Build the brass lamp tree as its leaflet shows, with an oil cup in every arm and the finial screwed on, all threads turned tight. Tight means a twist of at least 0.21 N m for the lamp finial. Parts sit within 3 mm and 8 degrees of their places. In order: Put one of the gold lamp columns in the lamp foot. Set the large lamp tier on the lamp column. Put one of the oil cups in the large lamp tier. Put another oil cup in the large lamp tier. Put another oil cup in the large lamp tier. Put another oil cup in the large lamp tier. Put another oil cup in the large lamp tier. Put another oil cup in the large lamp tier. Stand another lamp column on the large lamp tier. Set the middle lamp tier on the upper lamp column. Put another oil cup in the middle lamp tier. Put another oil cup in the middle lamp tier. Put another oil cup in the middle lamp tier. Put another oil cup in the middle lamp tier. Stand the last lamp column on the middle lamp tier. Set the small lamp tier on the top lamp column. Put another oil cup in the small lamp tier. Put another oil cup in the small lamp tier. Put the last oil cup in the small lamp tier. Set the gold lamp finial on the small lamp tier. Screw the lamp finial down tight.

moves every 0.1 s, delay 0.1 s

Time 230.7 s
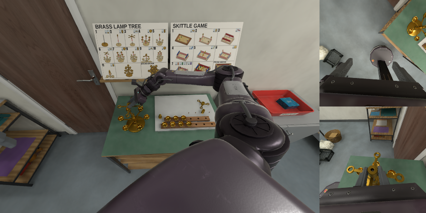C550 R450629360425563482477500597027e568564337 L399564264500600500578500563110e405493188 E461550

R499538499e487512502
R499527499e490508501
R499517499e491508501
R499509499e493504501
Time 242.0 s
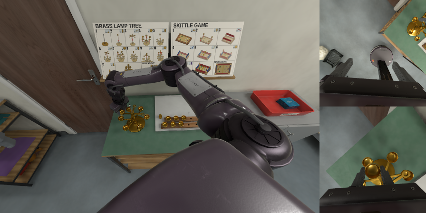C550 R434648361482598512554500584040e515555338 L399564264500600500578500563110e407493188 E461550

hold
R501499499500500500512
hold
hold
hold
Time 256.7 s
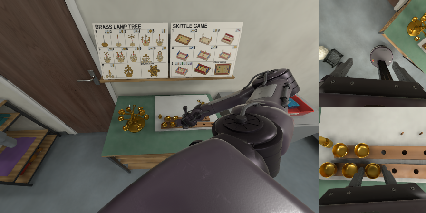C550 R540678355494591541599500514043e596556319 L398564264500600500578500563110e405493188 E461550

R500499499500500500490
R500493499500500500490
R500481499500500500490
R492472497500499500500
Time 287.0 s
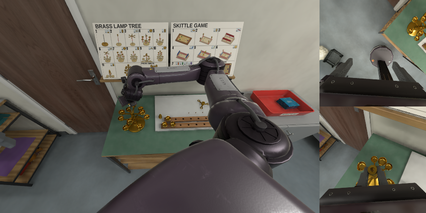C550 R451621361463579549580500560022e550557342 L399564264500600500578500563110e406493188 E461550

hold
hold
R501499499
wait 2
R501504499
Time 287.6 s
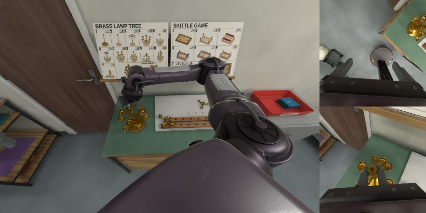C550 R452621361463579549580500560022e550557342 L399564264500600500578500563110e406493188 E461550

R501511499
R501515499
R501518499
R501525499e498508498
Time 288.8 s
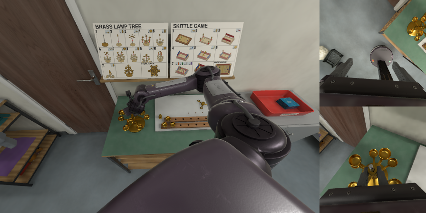C550 R452643361463579549580500560022e550565341 L399564264500600500578500563110e406493188 E461550

hold
R501501499500500499528
hold
hold
hold
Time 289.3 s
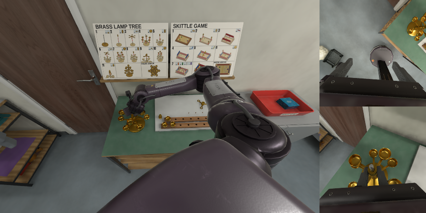C550 R452643361464579549580500560022e550565341 L399564264500600500578500563110e406493188 E461550

hold
hold
hold
hold
R503494496
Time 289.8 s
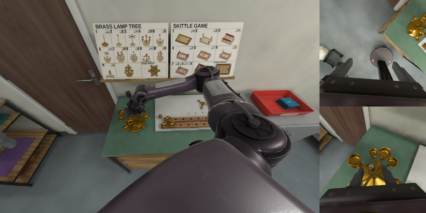C550 R452643361464579549580499560050e550566341 L399564264500600500578500563110e406493188 E461550

R508484490
R518479484
R532481479500501500500
R543487479500502500500e534491495
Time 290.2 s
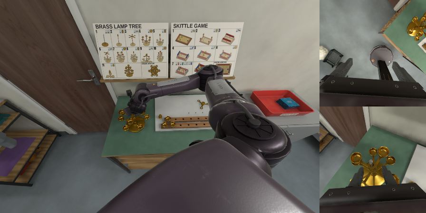C550 R456638357464579549580500560050e554564341 L399564264500600500578500563110e406493188 E461550

R550495481500502500500e542491490
R553501485500502500500e548492483
R554505488500502500500e553491476
R554507491500502500500e555488469
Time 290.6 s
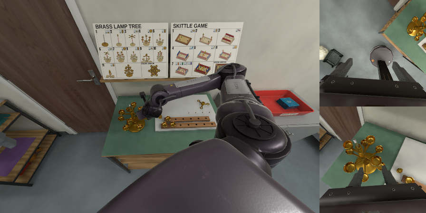C550 R476635349465579550582500557050e572560336 L399564264500600500578500563110e406493188 E461550

R554508493500502500500
R554510495500502500500
R553511498500502500500
R553511503500502500500
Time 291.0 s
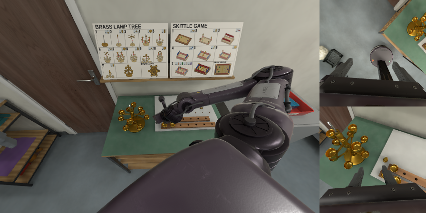C550 R500639346467579551584500555050e596553319 L398564264500600500578500563110e405493188 E461550

R552512508501502500500
R551513512501502500500e517483468
R549514515500502501500e512486474
R547514520500503501500e507490483
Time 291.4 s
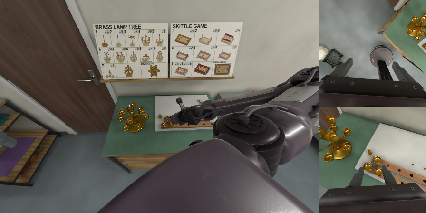C550 R523645350469579552585499552050e608544302 L398564264500600500578500563110e405493189 E461550

R546515523500503500500e503495491
R545516526500502500500
R544516528500502500500
R541515530500503500500
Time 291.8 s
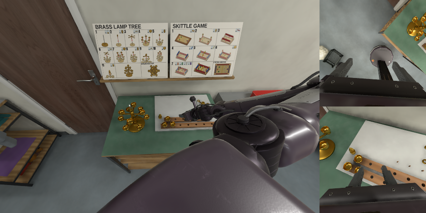C550 R544652360470579553587500549050e610540297 L398564264500600500578500563110e405493189 E461550

R540514532500503499500
R539513533501502499500
R538512535501502500500
R538511536500503500500
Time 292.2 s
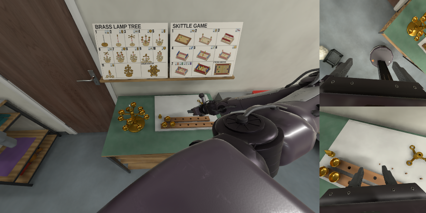C550 R562659375472579555589500546050e608542301 L398564264500600500578500563110e405493189 E461550

R538511536500503500500
R537510536500502500500
R537509536500502500500
R537507536500502499500
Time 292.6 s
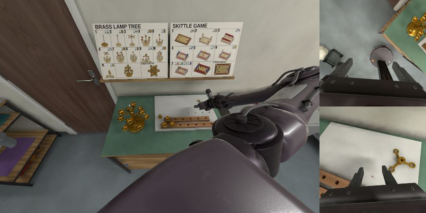C550 R579664392473579555590501543050e604548308 L398564264500600500578500563110e405493188 E461550

R537506536501502499500
R532505530501502500500
R523502522
R514500513
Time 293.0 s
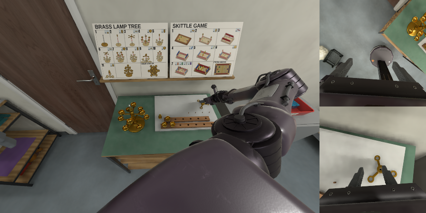C550 R594668407475579556591501540050e597556318 L398564264500600500578500563110e405493188 E461550

R506498505
hold
hold
hold
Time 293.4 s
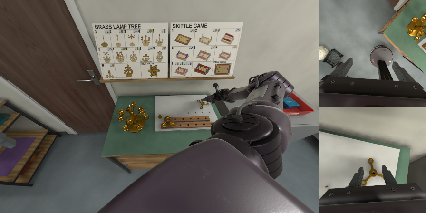C550 R598668411475579556592500540050e594559320 L398564264500600500578500563110e405493188 E461550

hold
hold
R499499498
hold
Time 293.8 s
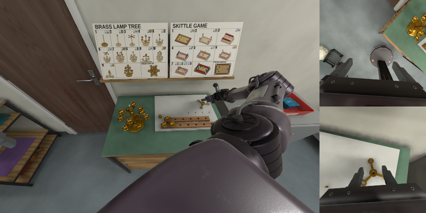C550 R598668411475579556592500540050e594559320 L398564264500600500578500563110e405493188 E461550

hold
hold
hold
R500511499
R500523499
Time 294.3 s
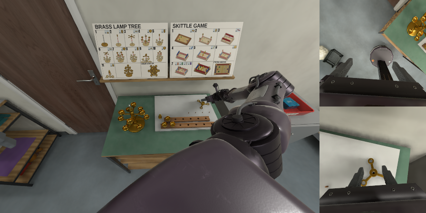C550 R598668411475579557592500540050e593561321 L398564264500600500578500563110e405493188 E461550

R500527499
R500524499
R500514498e487520502
R500503497e494507502
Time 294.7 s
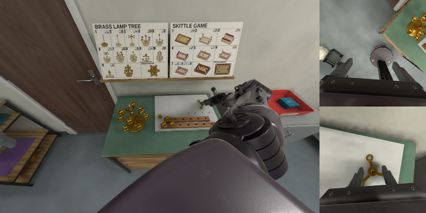C550 R598679411475579556592500540050e588571323 L398564264500600500578500563110e405493188 E461550

hold
hold
hold
R500499499
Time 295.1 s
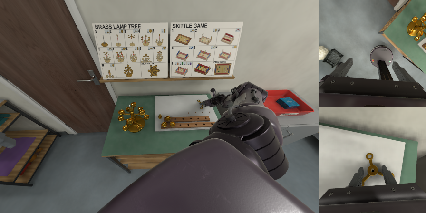C550 R598680411475579557592500540050e587573323 L398564264500600500578500563110e405493188 E461550

R500499499500500500460
R499499499500500500460
R499498498500501500460
hold
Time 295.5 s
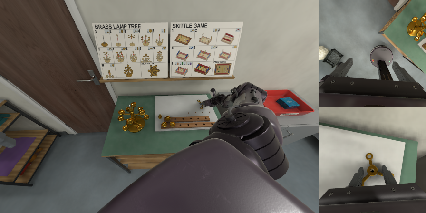C550 R598680411475579556592500540050e586573323 L398564264500600500578500563110e405493188 E461550

R500498498500500500463
hold
R500492499
R501480499
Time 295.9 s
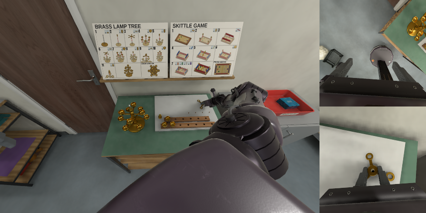C550 R598680411476579557592500539027e587572323 L398564264500600500578500563110e405493188 E461550

R496468496
R485462487
R475461480
R467463476
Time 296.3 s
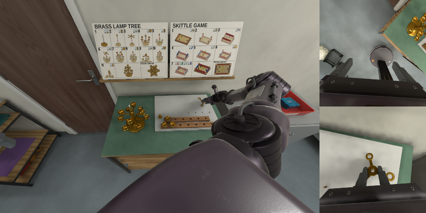C550 R595669409476579557592500539027e595557319 L398564264500600500578500563110e405493187 E461550

R462466474
R459469474
R459471475
R458473475
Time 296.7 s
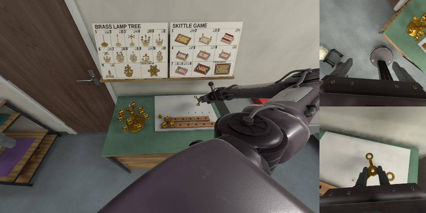C550 R580654398476579556592500539027e607547305 L398564264500600500578500563110e405493188 E461550

R458474475
R457474475
R456474475
R455476476
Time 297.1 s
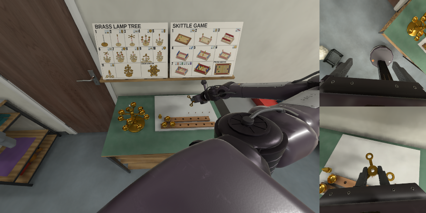C550 R561643387476579556592500539027e610542296 L398564264500600500578500563110e405493188 E461550

R455477477
R454477478
R453478479
R452479479
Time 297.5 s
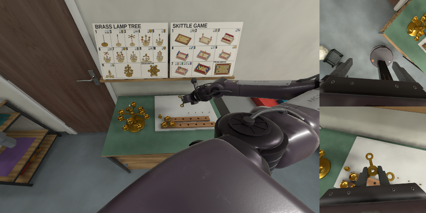C550 R541633378476579556592500539027e610542296 L398564264500600500578500563110e405493189 E461550

R452480480
R451481482
R450482483
R449483484
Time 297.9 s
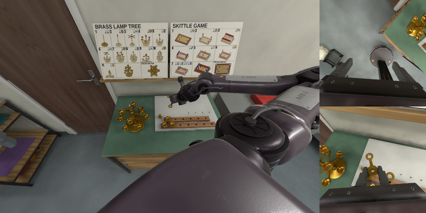C550 R520625369476579556592500539027e606546307 L398564264500600500578500563110e405493189 E461550

R449485485
R448486487e448514548
R447487488e440510545
R447488489e435507538
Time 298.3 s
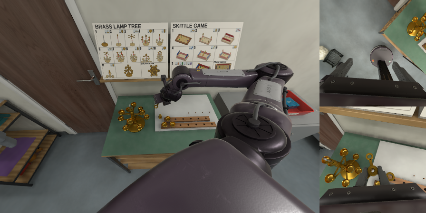C550 R497619363476579556592501539027e588553327 L398564264500600500578500563110e405493188 E461550

R446492490e433497531
R445495491e432486523
R447499494e437480515
R449504498e442482509
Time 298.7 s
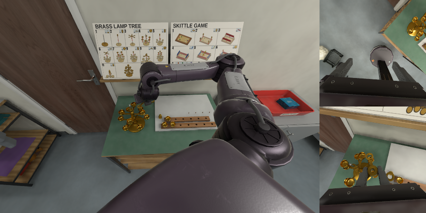C550 R470615359476579556592500539027e553549342 L399564264500600500578500563110e406493188 E461550

R455508500e452492503
R468511502
R482510502
R494505501
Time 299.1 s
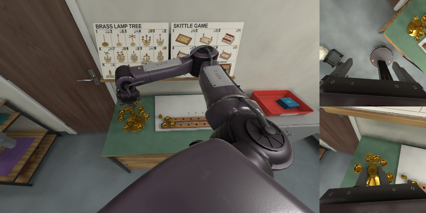C550 R453619361476579557592500539027e538548343 L399564264500600500578500563110e407493188 E461550

hold
hold
hold
hold
